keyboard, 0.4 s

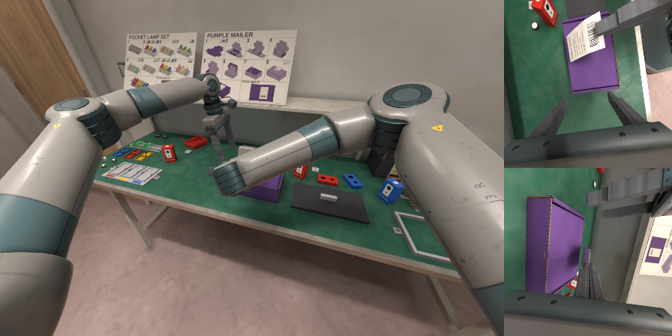R 22 338 530, 27 39 88, 11 -92 37, 0. L -103 349 624, 19 98 1, -29 7 -95, 96. Base. Camera 493, 0 57 82, 100 0 0

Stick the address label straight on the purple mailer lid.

R> a1 f15 s3 x1 L> d2 x33
